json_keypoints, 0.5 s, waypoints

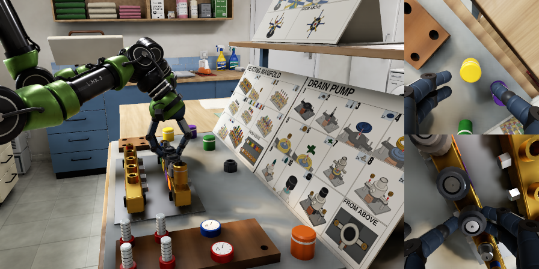R 510 39 89, -1 1 -100, -95 30 1, 29, tips 0 -25 145, 12 22 146, -12 22 146. L 554 359 108, 0 0 -100, 76 65 0, 54, tips 0 36 145, 12 -35 146, -12 -35 146. Base. Camera 404 -755 377, 23 93 -30, 97 -25 -2
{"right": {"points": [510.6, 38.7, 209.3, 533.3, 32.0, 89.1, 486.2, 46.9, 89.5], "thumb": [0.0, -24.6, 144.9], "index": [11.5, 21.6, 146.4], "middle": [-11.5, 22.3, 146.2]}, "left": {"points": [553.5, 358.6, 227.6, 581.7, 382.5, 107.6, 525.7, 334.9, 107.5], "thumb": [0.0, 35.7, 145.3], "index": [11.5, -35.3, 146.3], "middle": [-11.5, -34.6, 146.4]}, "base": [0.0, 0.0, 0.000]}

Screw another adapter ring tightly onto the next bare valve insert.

{"right": {"points": [510.3, 39.0, 210.1, 530.4, 21.2, 90.1, 490.6, 57.0, 90.0], "thumb": [0.0, -27.7, 145.2], "index": [11.5, 23.9, 146.3], "middle": [-11.5, 24.6, 146.1]}, "left": {"points": [553.2, 359.1, 227.6, 581.6, 382.9, 107.7, 525.4, 335.3, 107.5], "thumb": [0.0, 35.2, 145.0], "index": [11.5, -35.4, 146.2], "middle": [-11.5, -34.6, 146.5]}}
